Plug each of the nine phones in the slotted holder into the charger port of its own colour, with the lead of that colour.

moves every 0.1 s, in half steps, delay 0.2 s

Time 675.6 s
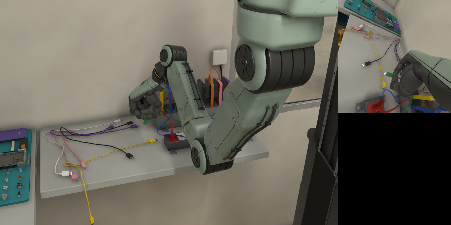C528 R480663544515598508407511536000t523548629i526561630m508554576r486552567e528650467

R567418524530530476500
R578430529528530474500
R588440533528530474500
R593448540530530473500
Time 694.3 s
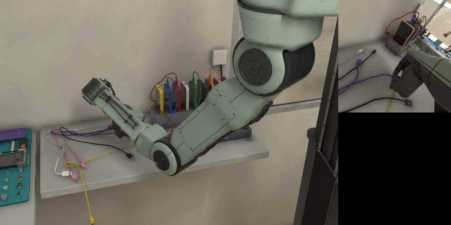C528 R461684545493599511585500552000t523548629i525561631m508554576r486552567e502643460

R502518507500526500500
R502510507500514500500
R502506504500506500500
hold
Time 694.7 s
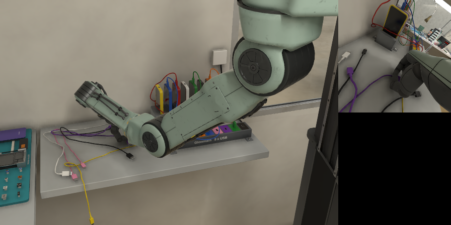C528 R461691546497599512597500525000t523548629i525561631m508554576r486552567e495634467

Rt504527481i506475479m500500499
Rt503523484i505478483m500501497r500501498
Rt503519487i504481486
R500500500t503517489i504483488
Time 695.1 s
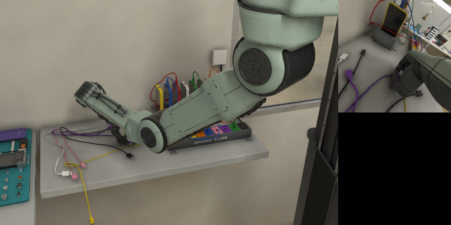C528 R461691547498599512598500522000t523548629i525561631m508554576r486552567e495633469

R500494500t501511493i502490492m500499503r500499502
R499486501500498500500t500500497i500503497m500498510r500499507
R497478503500492500500t500492500i499511499r500497509
R498474506501486499500t499490500i497512500m499499512r500497511
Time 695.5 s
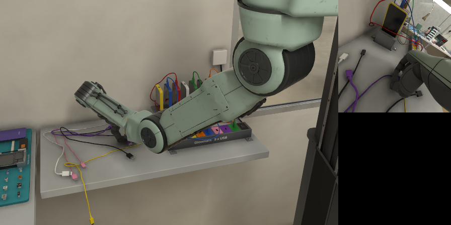C528 R461691547498599512598500522000t523548629i525562631m508555573r486552566e495633469

R495472509501476499500i498511501m499500509r500498508
R492472512503466500500t500496500i499504500r500499505
R488476516503456500500m500500502
R488484519503448500500i500499500
